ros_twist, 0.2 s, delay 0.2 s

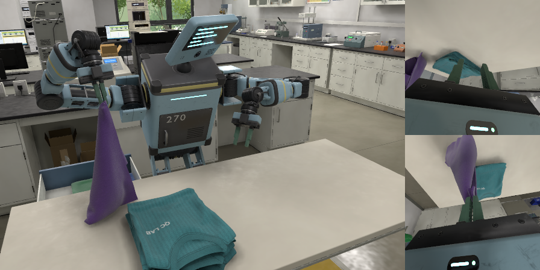R 385 -383 1224, 33 10 -94, -14 99 6, 4. L 422 131 991, 36 -44 -82, 76 65 -1, 40. Base. Camera 1495 -445 1516, -87 33 -37, 37 93 -3

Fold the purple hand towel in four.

right_twist: {linear: {x: -0.040, y: 0.166, z: -0.077}, angular: {x: 0.09, y: 0.17, z: -0.08}}
right_gripper: {position: 0.002}
left_twist: {linear: {x: 0.000, y: 0.000, z: 0.000}, angular: {x: 0.00, y: 0.00, z: 0.00}}
left_gripper: {position: 0.040}
cmd_vel: {linear: {x: 0.000, y: 0.000}, angular: {z: 0.00}}
